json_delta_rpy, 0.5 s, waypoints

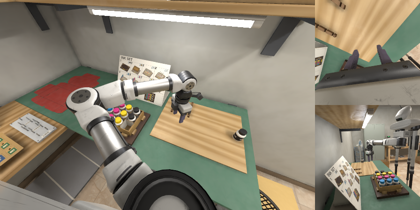R 644 1 144, -1 1 -100, -81 -58 0, 54. Base. Head 14 46. Camera 248 19 623, 68 17 -72, 24 -97 0

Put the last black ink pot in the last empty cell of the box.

{"arm": {"position": {"x": 18.4, "y": -198.0, "z": -1.8}, "rotation": {"roll": -0.4, "pitch": -0.5, "yaw": 0.0}}, "base": {"forward": 0.0, "left": 0.1, "turn_left": 0.0}}
